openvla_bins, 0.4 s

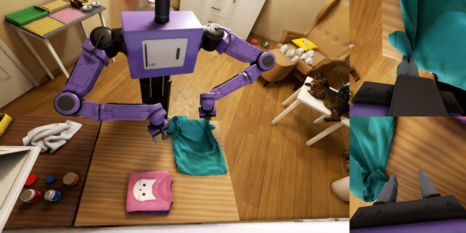R -82 115 858, 1 63 77, -80 46 -37, 48. L 204 26 989, 16 55 82, -99 11 12, 3. Base. Camera 883, 10 -56 -82

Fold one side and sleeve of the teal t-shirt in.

128 128 128 128 128 128 131 101 134 137 130 148 115 6 128 128 128
